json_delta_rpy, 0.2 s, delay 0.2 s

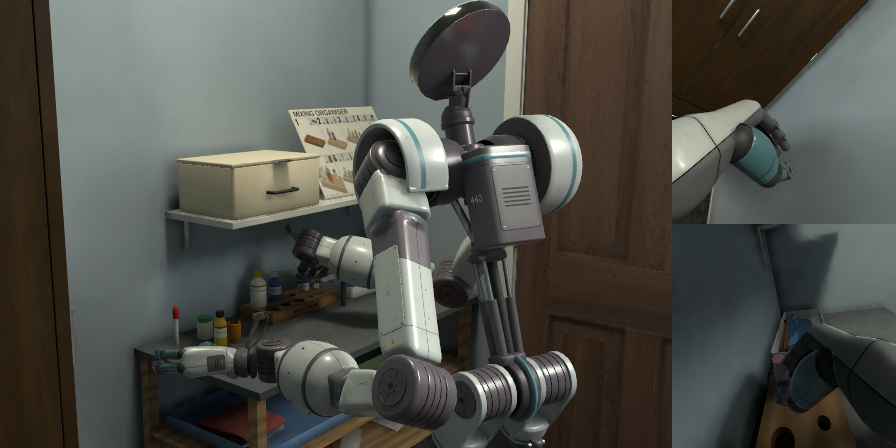R 869 0 78, 64 13 -76, 22 -98 2, 20, tips 22 36 153, 30 77 155, 6 76 155. L 332 614 98, 91 38 -18, 37 -93 -9, 22, tips 21 -37 154, 30 -80 155, 6 -79 155. Base. Camera -1296 1068 718, 86 -47 -19, -48 -88 0

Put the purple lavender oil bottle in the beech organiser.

{"right": {"grip": 0.21, "thumb": {"thumb_x": 0.0, "thumb_y": -3.8, "thumb_z": 0.6}, "index": {"index_x": 0.1, "index_y": 3.9, "index_z": 0.6}, "middle": {"middle_x": -0.1, "middle_y": 2.3, "middle_z": 0.5}}}
